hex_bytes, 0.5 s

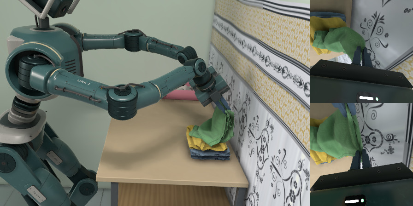R 285 444 1111, 64 75 18, 76 -65 4, 7. L 275 445 1216, 63 72 -28, 76 -65 3, 7. Base. Camera 646, 2 37 93, 100 -6 0

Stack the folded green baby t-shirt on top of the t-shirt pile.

80A65D8097EF80F80DEEC80C65C8007EA80380BEF4800800800
